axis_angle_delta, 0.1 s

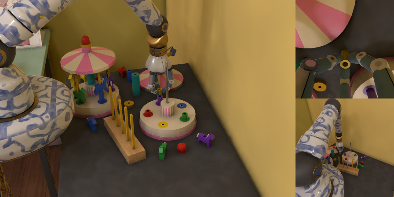R 528 235 40, 0 1 -100, 21 -98 -1, 15, tips 0 -14 147, 13 8 147, -14 8 147. Base. Camera 313 -905 759, 12 83 -55, 98 -18 -4

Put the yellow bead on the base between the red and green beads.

position: 0.0 -0.1 0.1; gripper: 0.0; thumb: 0.0 0.3 -0.2; index: -0.5 -0.3 -0.3; middle: 0.5 -0.3 -0.3
